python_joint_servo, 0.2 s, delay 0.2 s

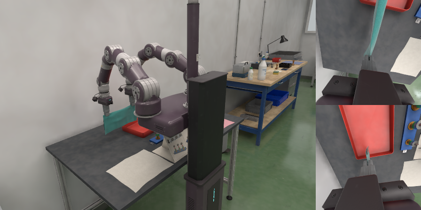R joints -9 58 4 74 0 44 94, 560 -113 219, 0 0 -100, -100 -9 0, 2. L joints -8 54 5 80 -1 41 -76, 543 121 220, 0 1 -100, -100 -9 0, 2. Torso joints 911. Base. Camera -656 835 761, 67 -66 -34, -72 -70 -4
right.servo_j([-0.150, 1.007, 0.070, 1.293, -0.005, 0.773, 1.634])
right.gripper.move(0.002)
left.servo_j([-0.146, 0.949, 0.088, 1.398, -0.017, 0.707, -1.319])
left.gripper.move(0.002)
torso.move(0.911)
base.move(0.000, 0.000, 0.000)

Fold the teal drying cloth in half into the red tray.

right.servo_j([-0.155, 1.004, 0.071, 1.295, -0.007, 0.773, 1.639])
right.gripper.move(0.003)
left.servo_j([-0.142, 0.946, 0.089, 1.403, -0.015, 0.703, -1.324])
left.gripper.move(0.003)
base.move(0.020, -0.112, -0.001)
